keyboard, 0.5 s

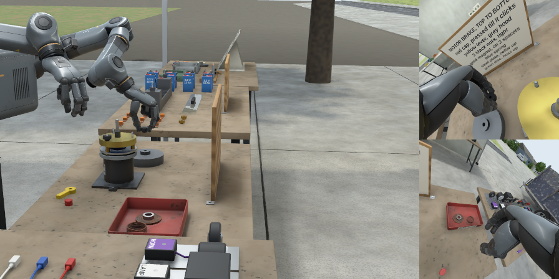R -346 299 1352, 1 100 0, 69 0 -73, 33, tips 17 22 123, 26 71 124, 6 71 124, -13 40 67. L -205 436 1710, 1 100 -1, -100 1 -6, 16, tips 16 -27 124, 25 -61 125, 6 -58 125, -13 -42 57. Base. Camera 591, 0 27 96, 100 -1 0

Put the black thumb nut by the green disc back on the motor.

R> x1 L> a73 r59 s41 q6 x15
